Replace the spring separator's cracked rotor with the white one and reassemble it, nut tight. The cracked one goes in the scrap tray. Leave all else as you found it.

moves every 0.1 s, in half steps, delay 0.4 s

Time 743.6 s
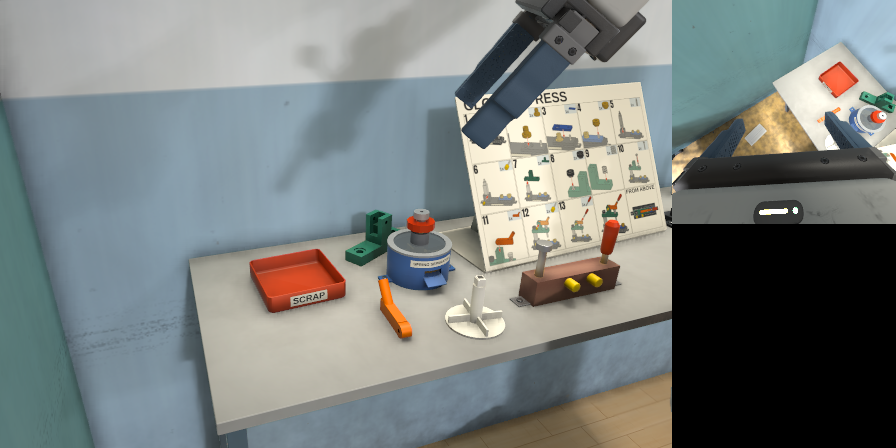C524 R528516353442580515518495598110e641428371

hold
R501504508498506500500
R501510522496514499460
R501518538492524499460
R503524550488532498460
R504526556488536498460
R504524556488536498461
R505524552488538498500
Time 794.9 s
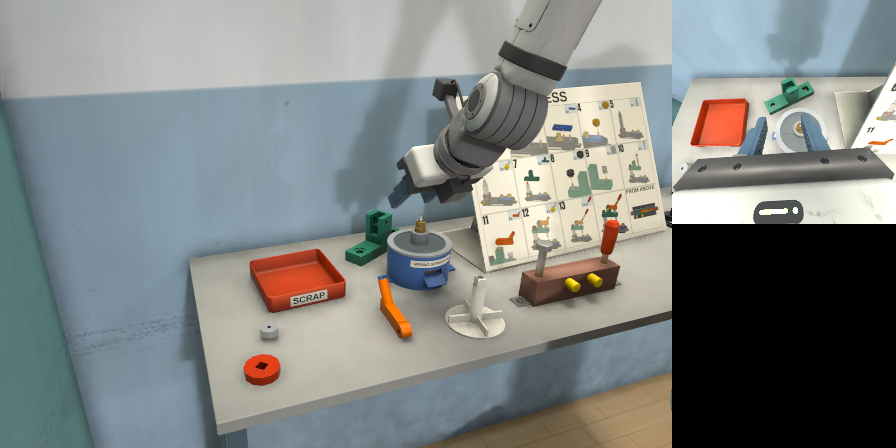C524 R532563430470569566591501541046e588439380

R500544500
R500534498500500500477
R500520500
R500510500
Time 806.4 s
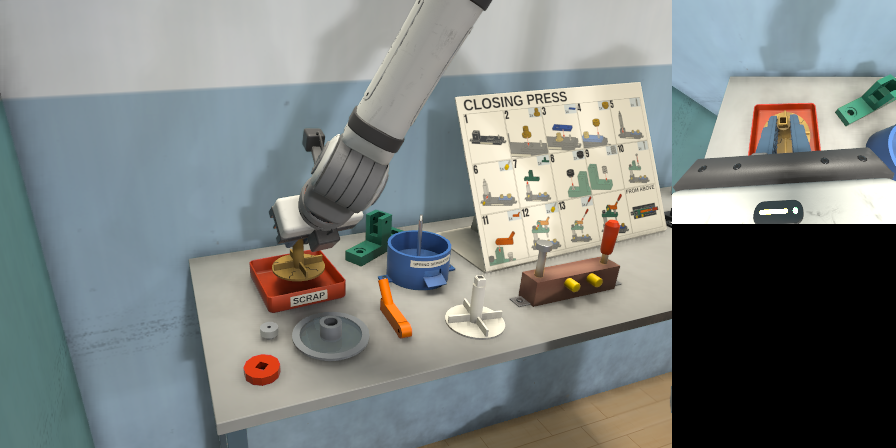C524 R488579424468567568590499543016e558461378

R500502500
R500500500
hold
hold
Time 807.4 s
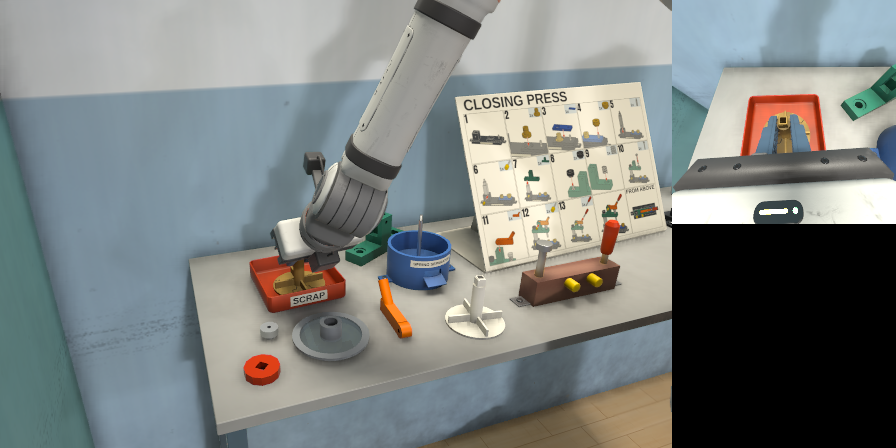C524 R488585424468567567590500543020e554466378

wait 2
R500486500
R500470500
R500454500
R504448499
R515448494498502500500
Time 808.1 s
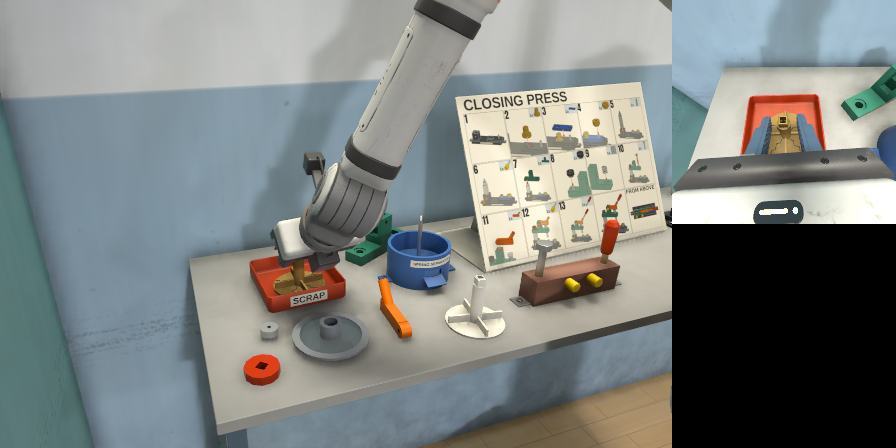C524 R488585424468567567590500543034e554466378

R531456489498506500500
R556468480498514500500
R577480473498520498500
R592488465498522498500
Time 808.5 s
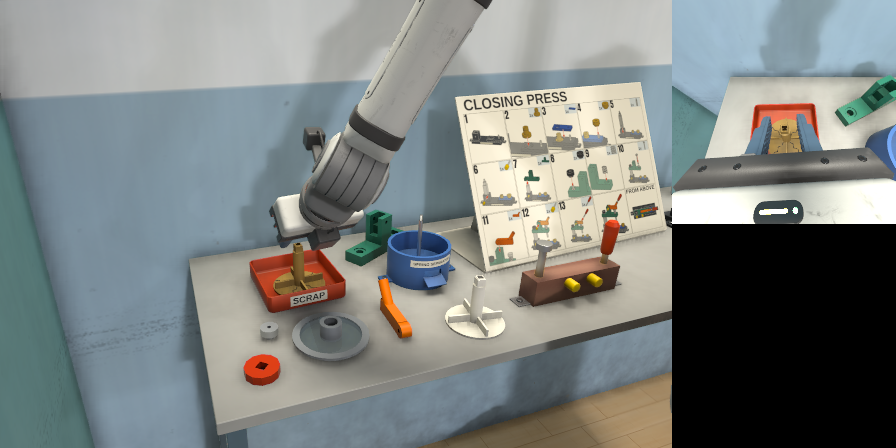C524 R488575424468567567590500543034e559461378

R598492464496524499500
R602496463496524499500
R602496463496524499500
R602498463496526499500
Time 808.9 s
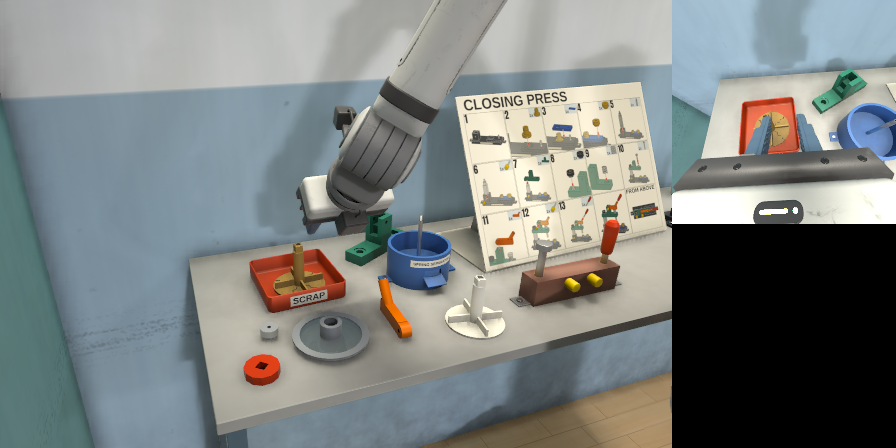C524 R501569419476568569594500533034e566453375

R602498463496526499500
R600500461496524499500
R598502464496524499500
R588508467496522499500
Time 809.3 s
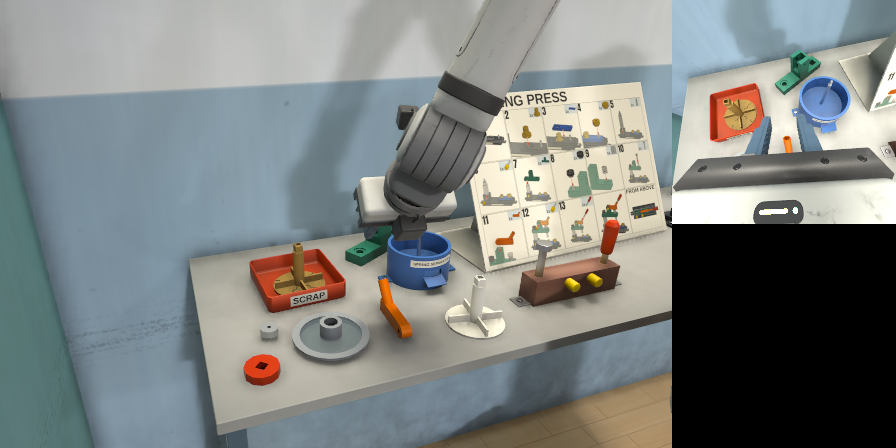C524 R522568411487570570599501517034e574446370

R573514473498518498500
R548520481498512498500
R527522490498508498500
R512514496
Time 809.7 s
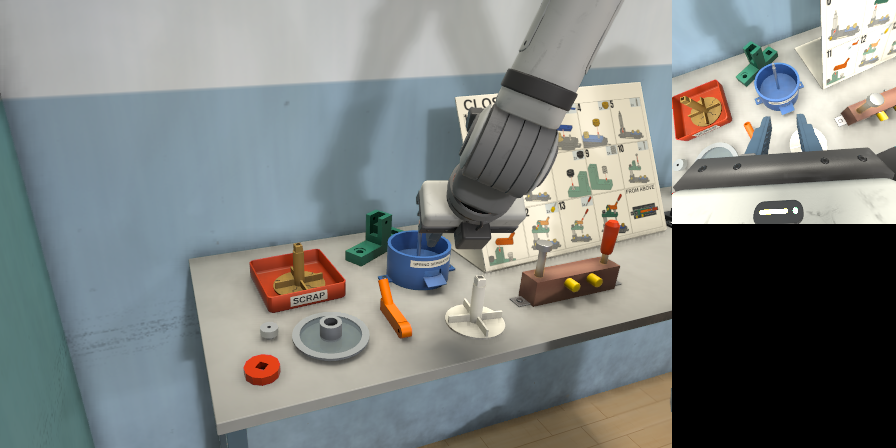C524 R543568403500572570600501500034e581442366

hold
hold
hold
R498512500
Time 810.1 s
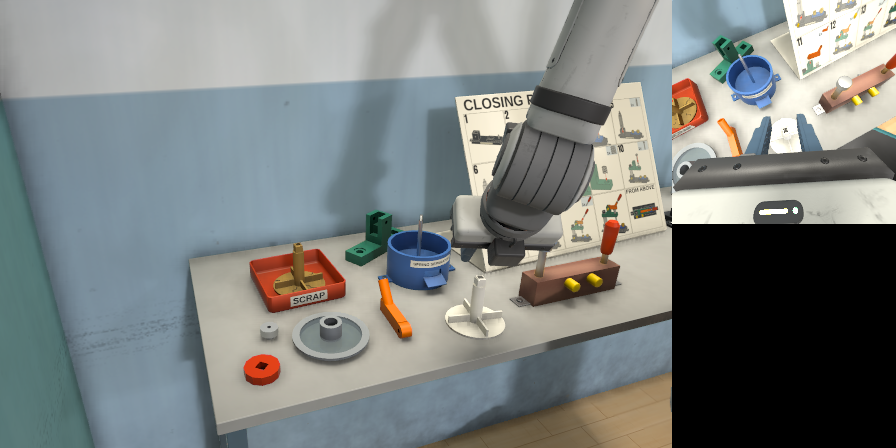C524 R551572400505573568600500492034e581442363

R498524502
R498534502
R500536502
R500538500
R500538500
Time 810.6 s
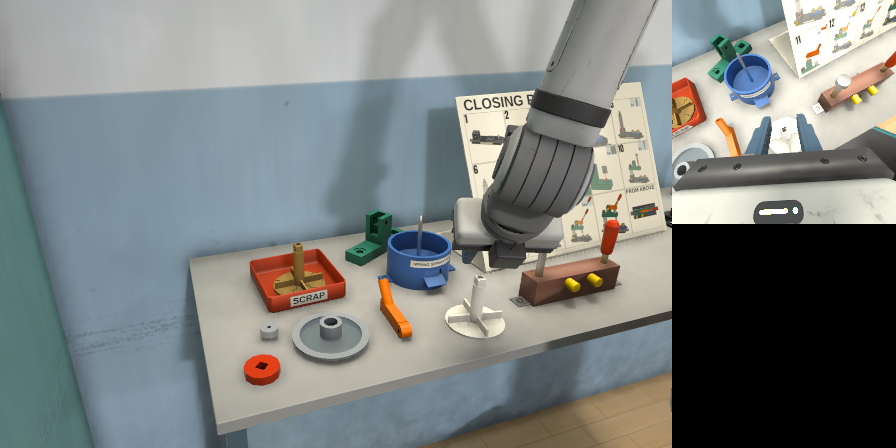C524 R552573400506573568600500492034e580443363

R500534498
R500526500500500500476
R500514500
R500506500
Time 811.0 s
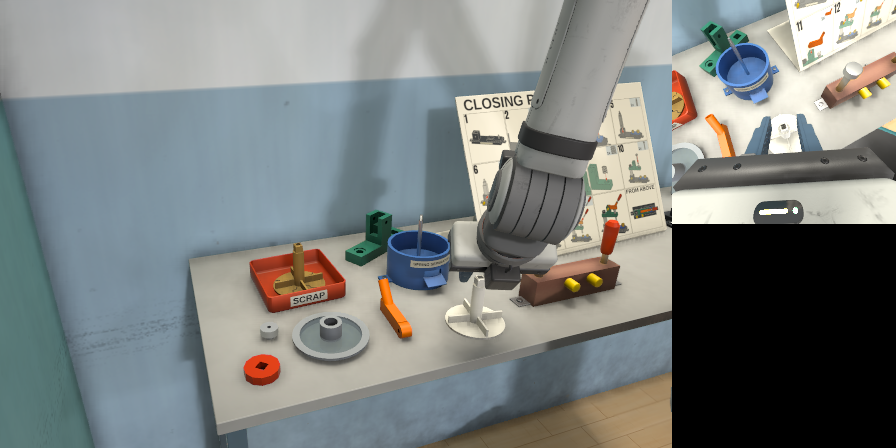C524 R551580400506573568600500492034e572448363

hold
hold
hold
hold
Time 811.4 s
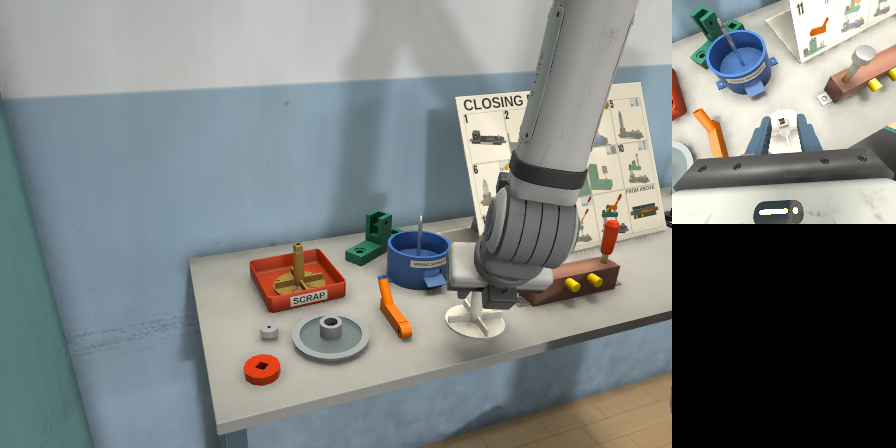C524 R551586400506573568600500492031e567452362

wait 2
R500484500
R500466502
R499442506
R494424513500496500500
R486412528500492500500
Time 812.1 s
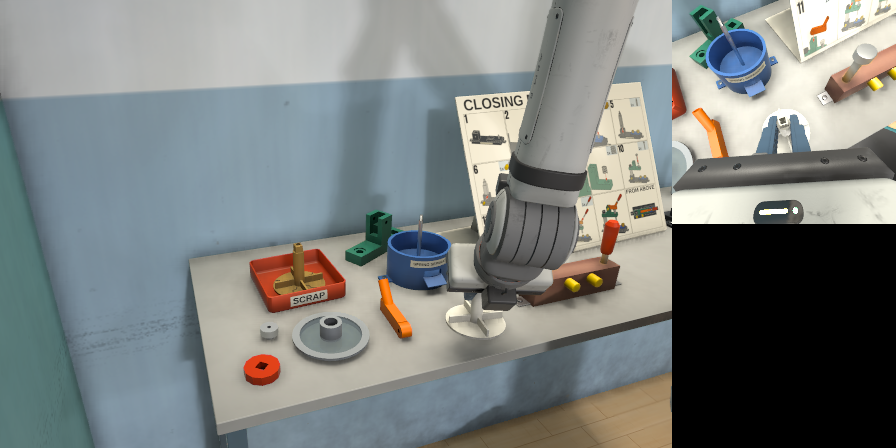C524 R551586400506573568600500492015e567452362

R478412546502488500500
R469424567502482500500
R463438580502478500500
R458452589502476502500
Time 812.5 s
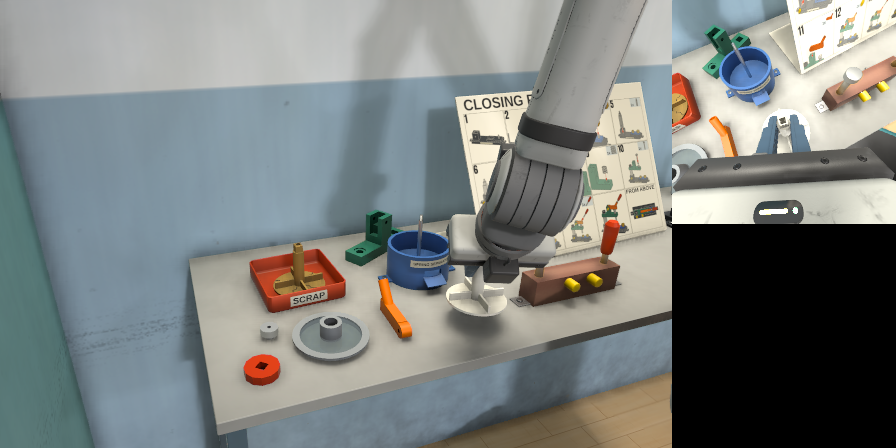C524 R551575401505573568600500493015e577444364

R457466591502474502500
R461482582500476500500
R467496567500480500500
R479514539
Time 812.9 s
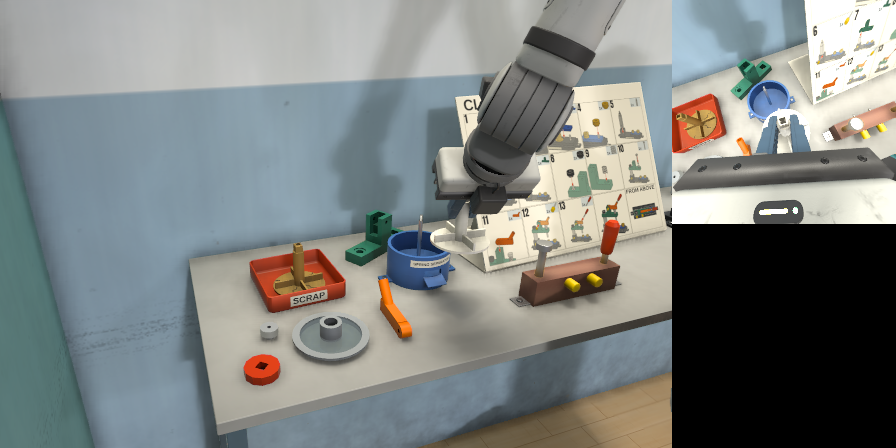C524 R545559414497573568600500505015e593436371

R490524518500494502500
R497518505
hold
R500502498
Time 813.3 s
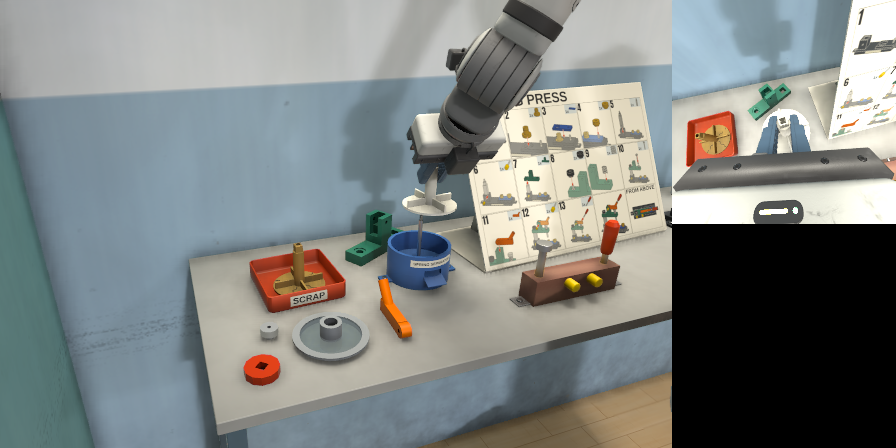C524 R537555431486573567598500521015e596435378

hold
hold
R500504500
R500508500
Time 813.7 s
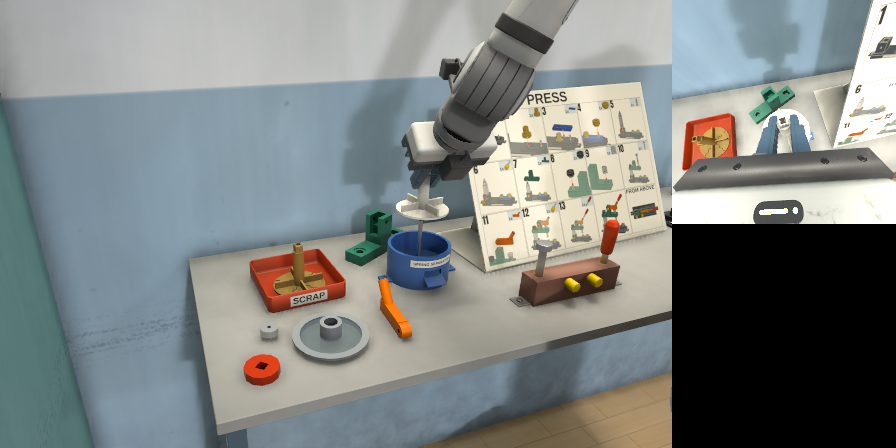C524 R536558434483573567597501524015e593436380

R500510500
R500510500
R500510500
R500510500
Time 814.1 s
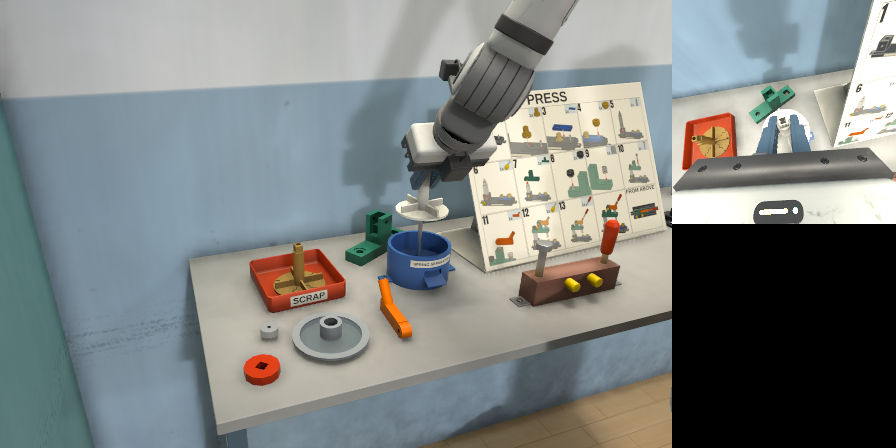C524 R536559434483573567597501524015e593437381

R500510500
R500512500
R500512500
R500500500
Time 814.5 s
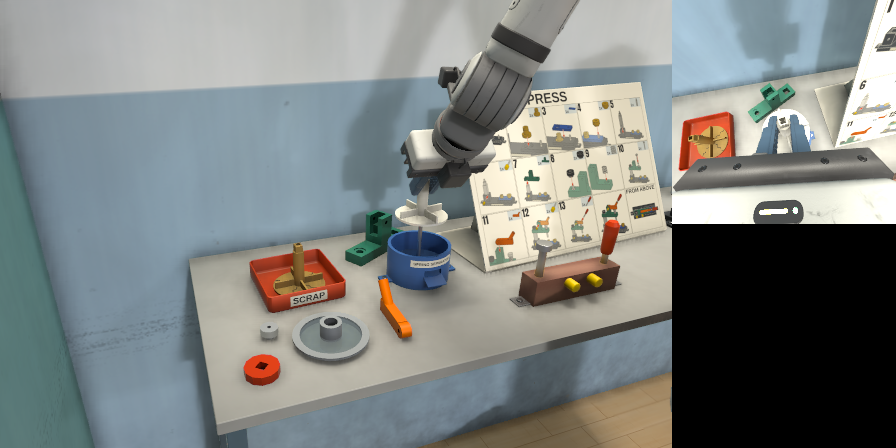C524 R536561434483573567597501524015e590438381

R500500500
hold
hold
hold
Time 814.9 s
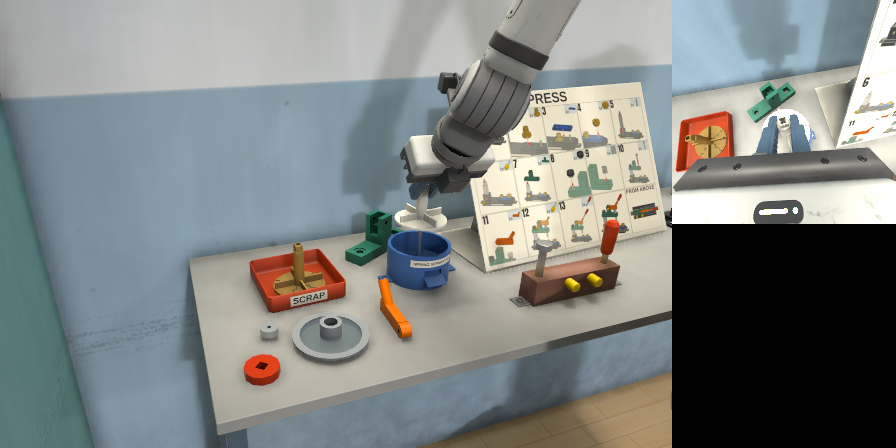C524 R536562434483572567597501524015e589439382

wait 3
R500500502
R500500500
R500500498
hold
R504502497
R504502501
R503502504
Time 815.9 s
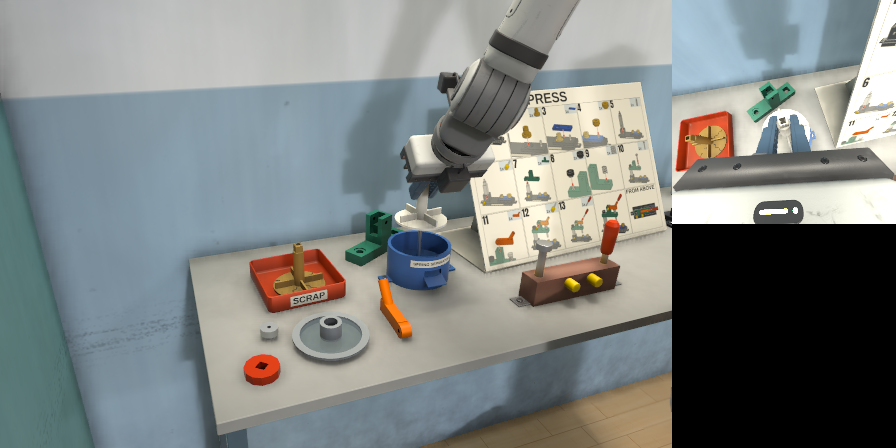C524 R536562434483573567597501524015e589438382

R499506504500500498500
R498510500
R500514498
R500500500
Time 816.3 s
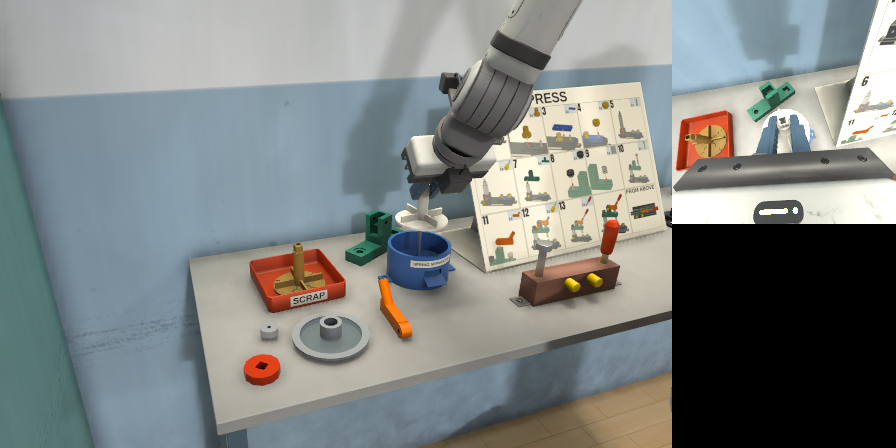C524 R536562433483573567597501524015e589438381

hold
hold
hold
hold
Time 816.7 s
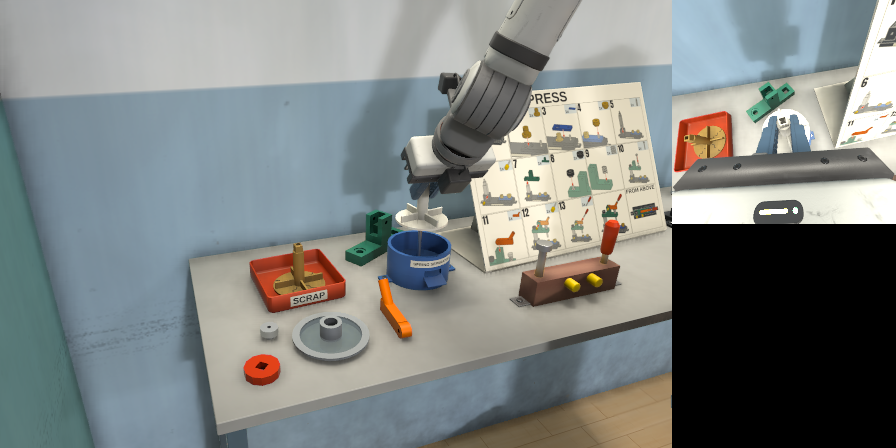C524 R536562434484572568597500524015e588439381

hold
R498500498
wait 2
R502500500
hold
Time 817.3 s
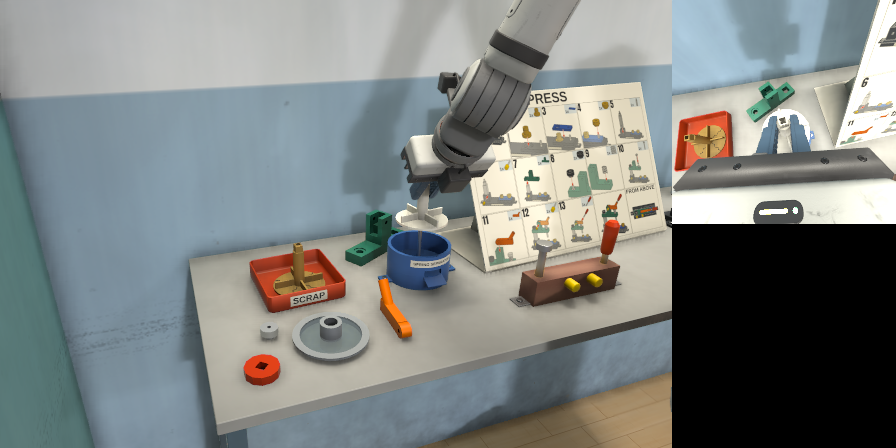C524 R536562434484573567597500524015e589438382

R500500502
hold
R498500500
R498502498
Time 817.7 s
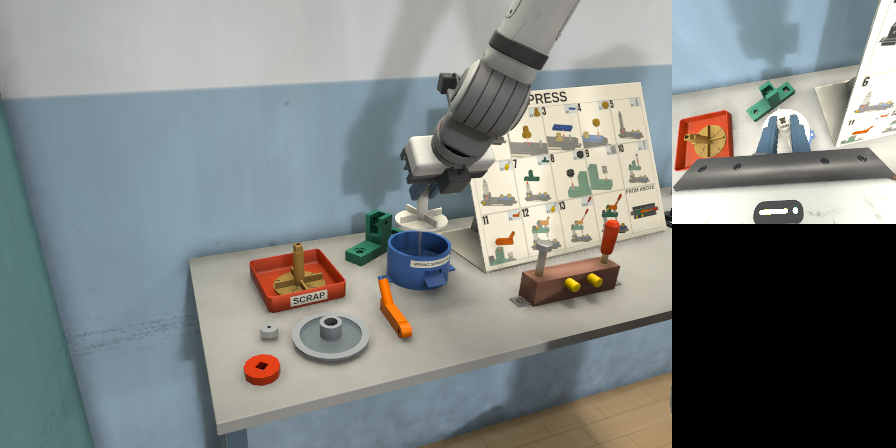C524 R536563433484573567597500524015e589438381

R500506498
R500510500
R502512500
R500512500
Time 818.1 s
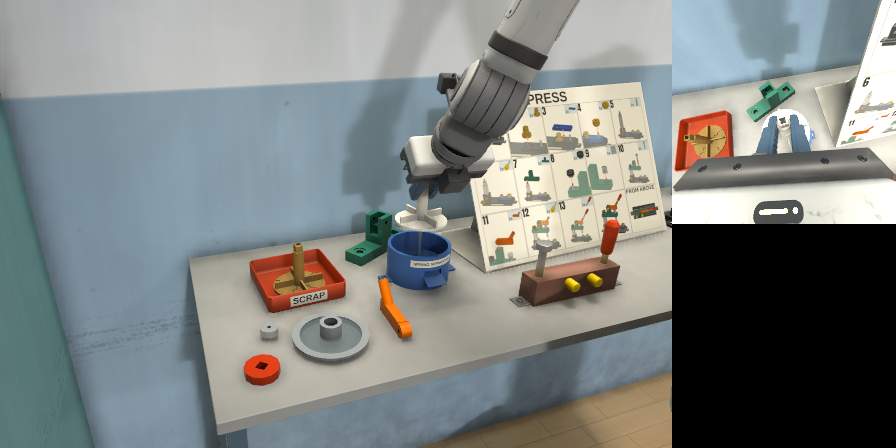C524 R536563434484573567597500524015e589439382

R500510500
R500510500
R500512500
R500512500
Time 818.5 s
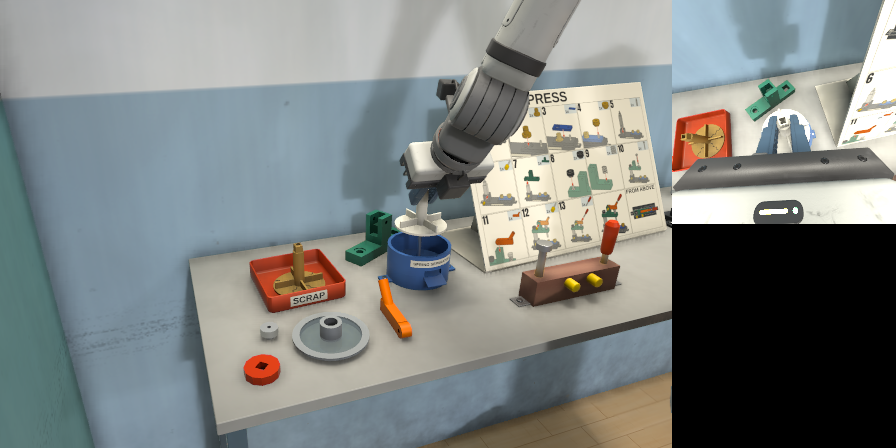C524 R536565433484573567597500524015e587439382

R500510500
R502510500
R500510500
R500512500
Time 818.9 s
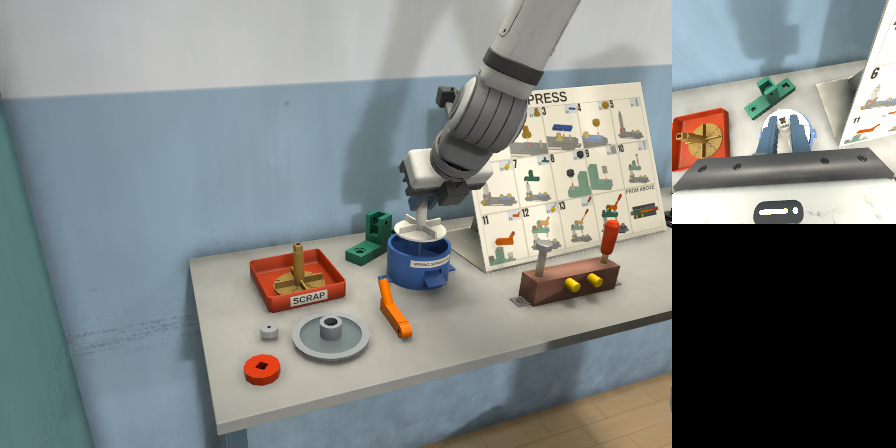C524 R536567434484573567597500524015e585441383

R500512500
R500512500
R500510500
R500510500
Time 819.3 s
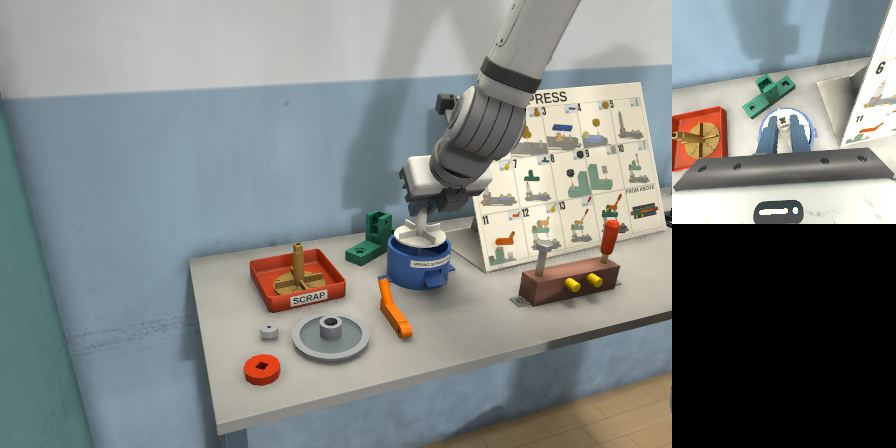C524 R536570434484573567597500524015e583442383

R502510500
R500510500
R500510500
R500510500
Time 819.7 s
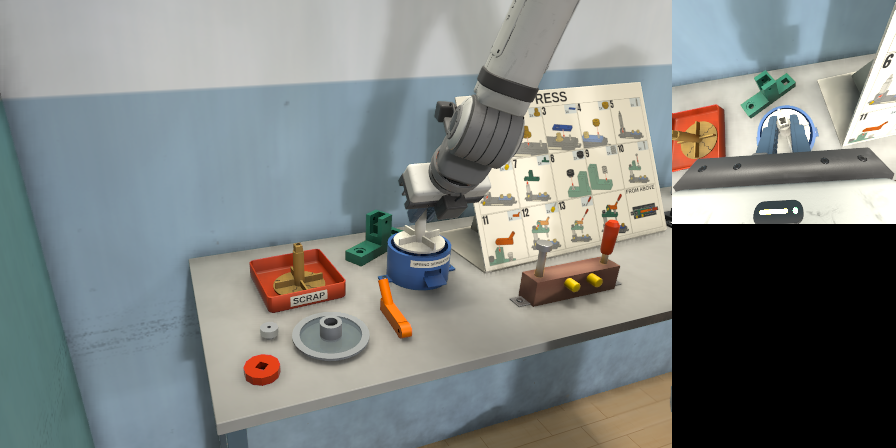C524 R536572434484573567597500524015e581444384

R500512500
R500512500
R500510500
R500510500
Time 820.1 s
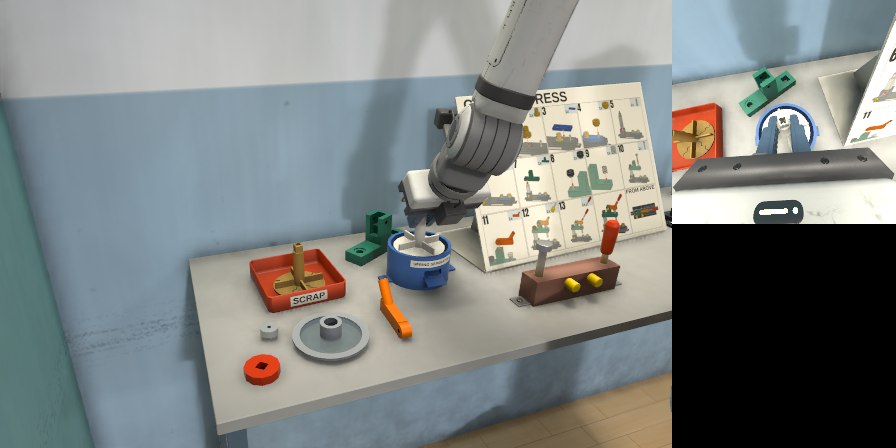C524 R536574434484573567597500524015e579445385

R500510500
R500512500
R500510500
R500510500
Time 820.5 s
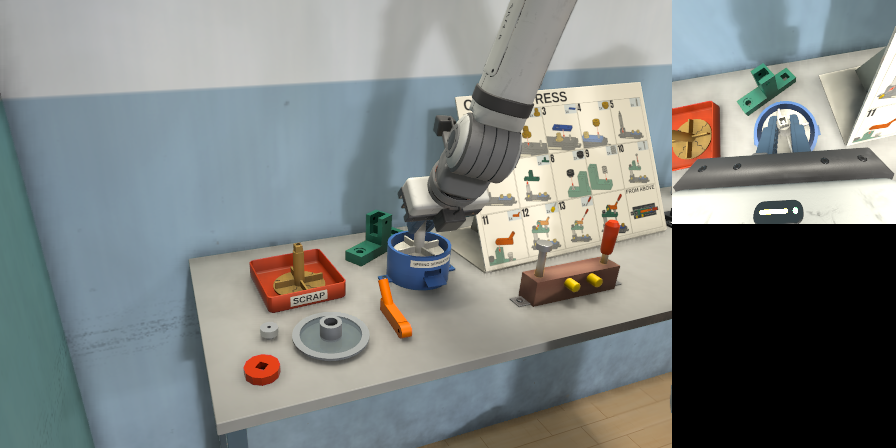C524 R536577434484573567597500524015e576447385

R500510500
R500510500
hold
hold
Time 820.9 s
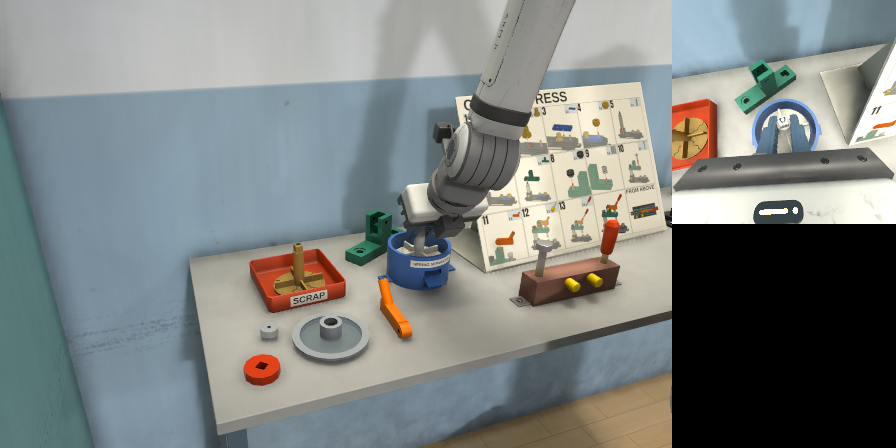C524 R536579434484573567597500524015e574448386

R500500500
hold
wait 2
R500500500500500500518
hold
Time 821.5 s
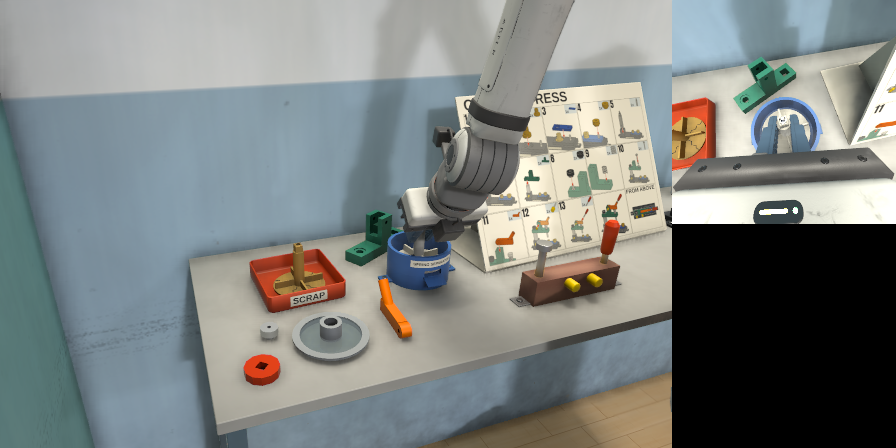C524 R536580434484573567597500524015e573449386

hold
hold
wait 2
R500484500
R502468500
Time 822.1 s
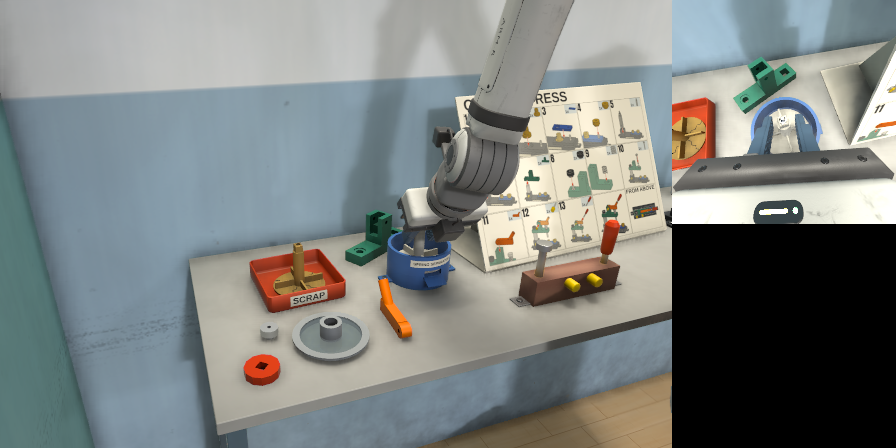C524 R536580434484573567597500524034e573449386

R502452500
R500444498
R492446489500498500500
R480458477502494500513
R461478455502488502500
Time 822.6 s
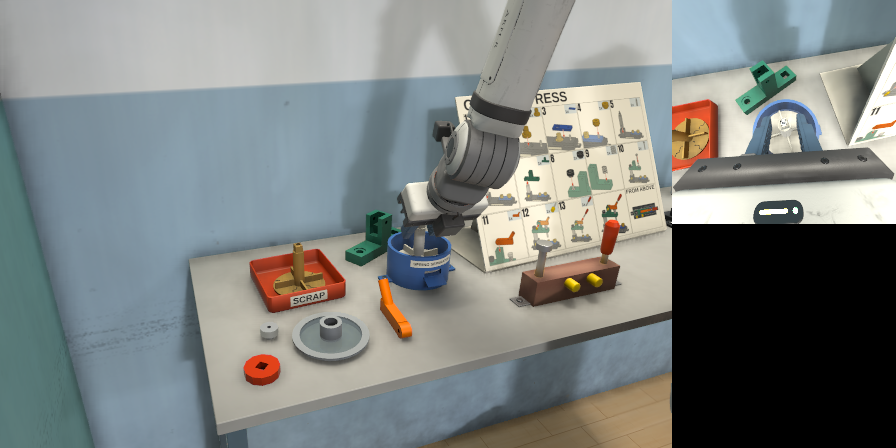C524 R536577434484573567597500524033e576447385

R444494435502484502500
R434508421502480502500
R431516415502478502500
R429520413502476502500
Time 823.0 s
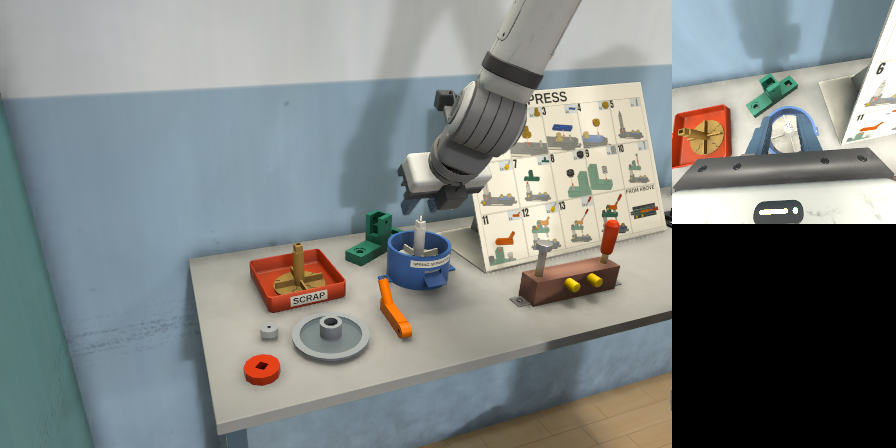C524 R534567431482572567597500526033e584441381

R429520411502476502500
R429526413502476502500
R434534419502478502500
R444544431502482502500
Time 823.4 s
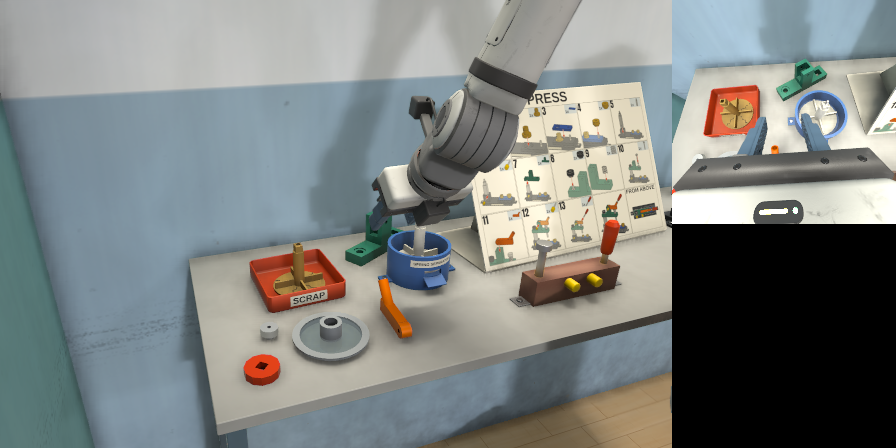C524 R521568416473571565592500538046e579443374

R458550447502486502500
R475546469
R490536487500496500500
R497520496
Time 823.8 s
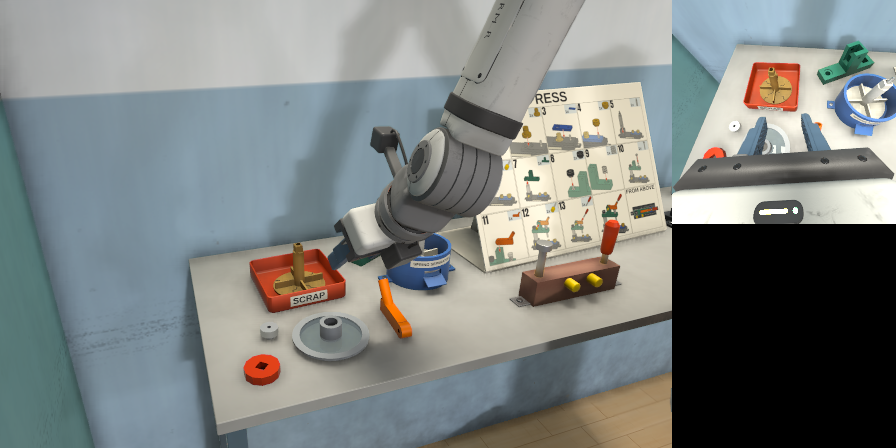C524 R506573398462569561585500553046e570449365

hold
hold
hold
hold
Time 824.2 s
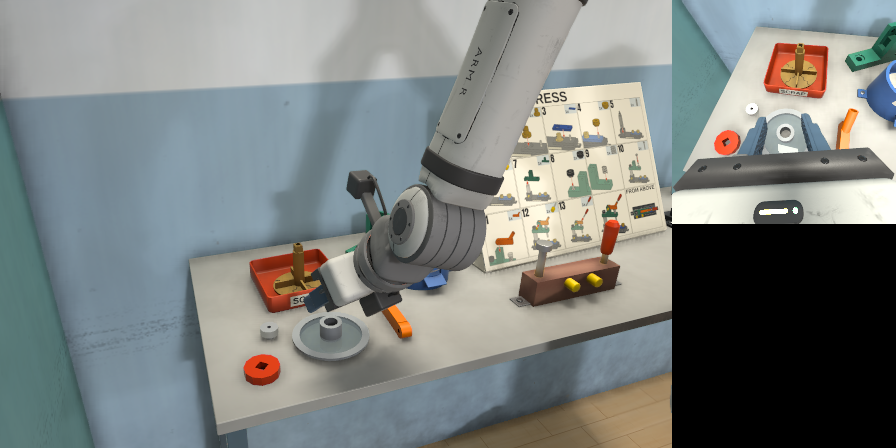C524 R500583391458568559581499558046e562457360

R500510502
R500520502
R500530500
R500532500
R500530500
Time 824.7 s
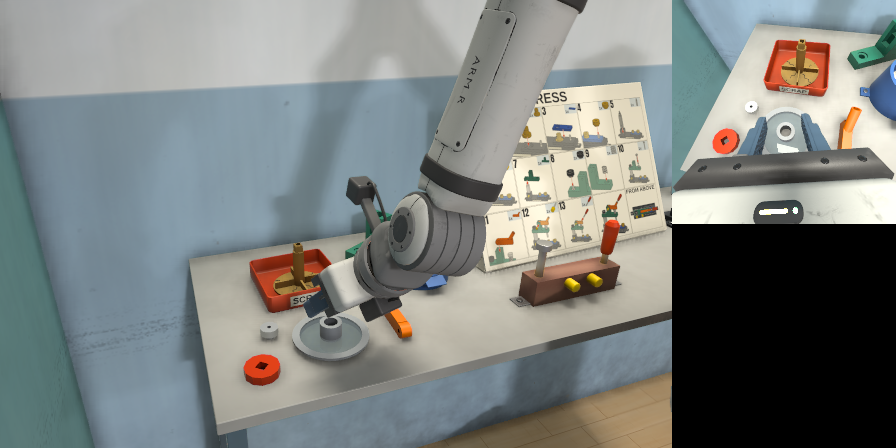C524 R500584391457568559581500559046e561458360

R500522500498500500476
R502514500
R500506500500500500500
R500502500
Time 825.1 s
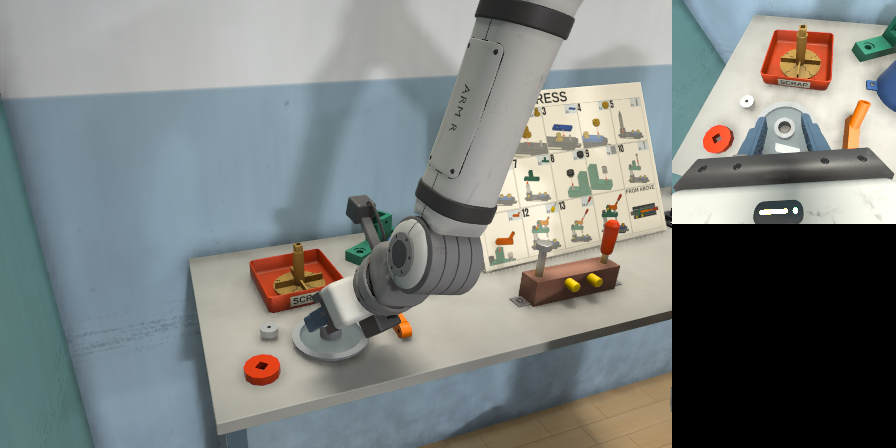C524 R500590391457568559581500559046e558462360

hold
hold
hold
hold
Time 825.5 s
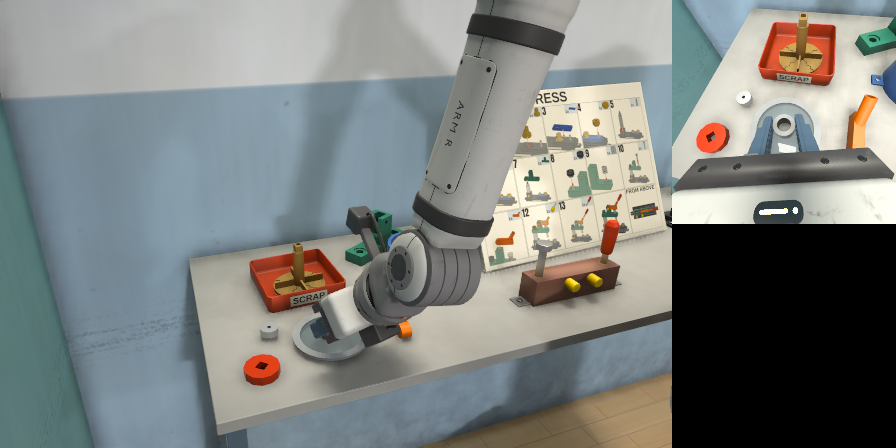C524 R500592391457569559581500559029e556464360

R500484500
R502464502
R505438505
R510422513500504500500
R524414529500508500500
R539416547500512500500
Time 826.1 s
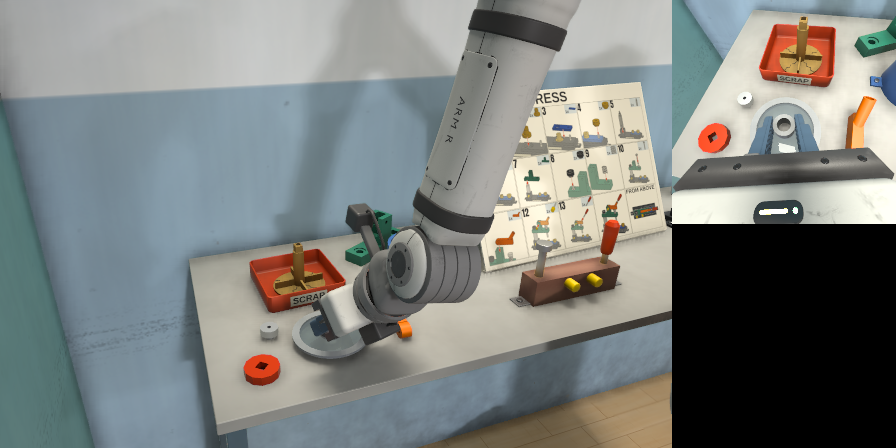C524 R500590391457569559581500559028e556464360

R552430565500518500500
R562448578500522500500
R569464585502522500500
R571472587502522500500
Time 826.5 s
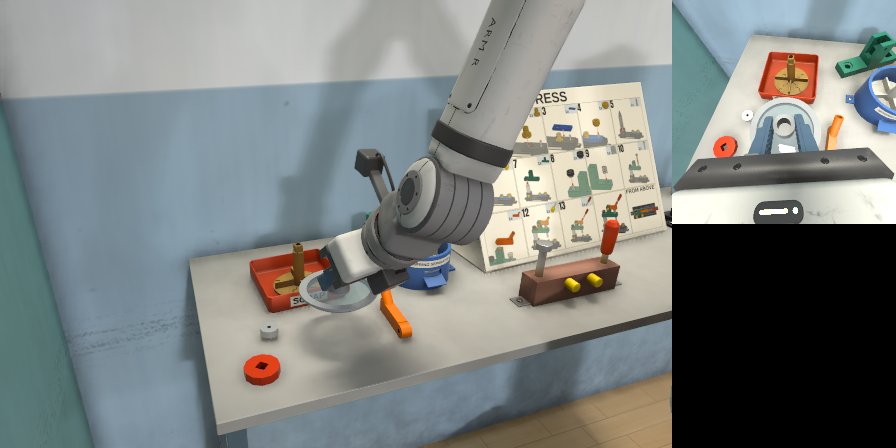C524 R504574395459569560583500556028e567452362

R571476587502524500500
R571478585500524500500
R566486579500522500500
R559496570500520500500
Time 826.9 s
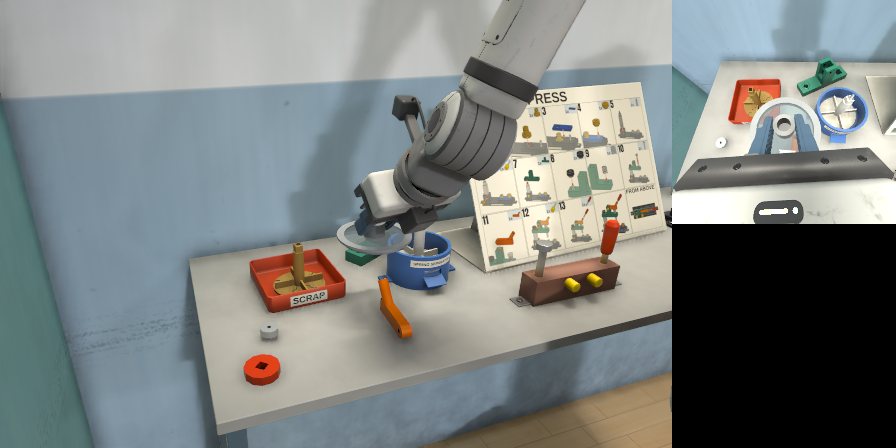C524 R517564411468569565590500543028e579443370

R540516551502514500500
R522532529502508500500
R510540511
R502534502
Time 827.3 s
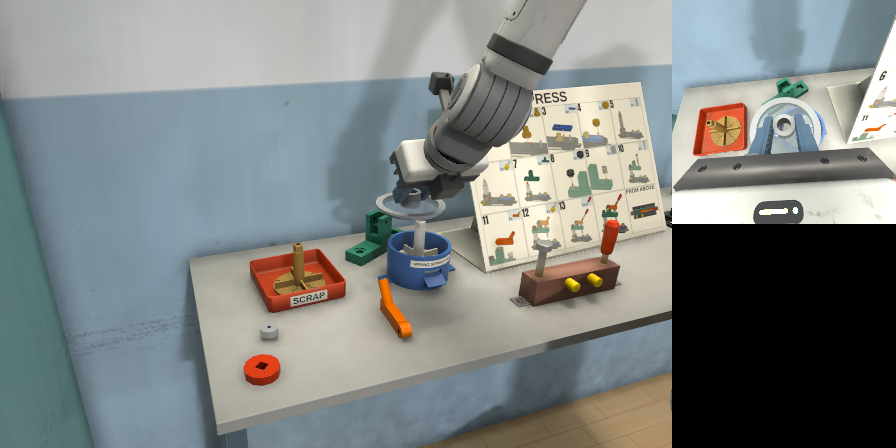C524 R532561428479569569596500528028e587439377

R500520498
R500506498
hold
hold
